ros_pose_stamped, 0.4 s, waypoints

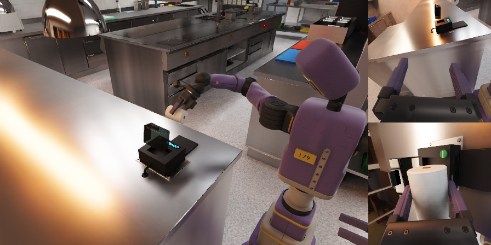R 154 -522 194, 63 -30 -72, -76 -6 -64, 55. L 326 112 205, 2 -100 -7, -93 1 -38, 68. Camera 795 21 679, -67 -52 -53, -62 79 0
right_pose: {position: {x: 0.1544, y: -0.5223, z: 0.1941}, orientation: {x: -0.639, y: 0.672, z: -0.349, w: 0.135}}
right_gripper: {position: 0.0548}
left_pose: {position: {x: 0.3261, y: 0.1117, z: 0.2052}, orientation: {x: 0.415, y: -0.603, z: 0.570, w: 0.373}}
left_gripper: {position: 0.0680}

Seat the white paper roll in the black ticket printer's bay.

right_pose: {position: {x: 0.1929, y: -0.5217, z: 0.1438}, orientation: {x: -0.609, y: 0.691, z: -0.356, w: 0.154}}
right_gripper: {position: 0.0451}
left_pose: {position: {x: 0.3263, y: 0.1116, z: 0.2052}, orientation: {x: 0.415, y: -0.603, z: 0.571, w: 0.373}}
